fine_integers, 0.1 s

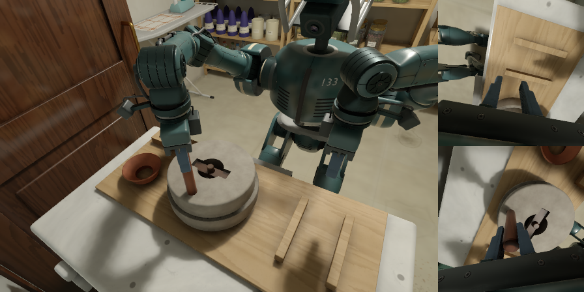R 562 -119 221, 0 0 -100, -75 -66 0, 22. L 400 150 189, 0 -1 -100, 100 3 0, 33. Base. Camera 814 160 588, -60 -44 -67, -53 84 -8
56205,-11906,22083,28568,-13027,72,2227,39964,14959,18949,21811,22541,-71,3271,0,0,0

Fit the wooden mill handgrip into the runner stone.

56213,-11990,20425,28597,-13038,83,25,39955,14956,18968,21810,22540,-66,3271,-21,15,0
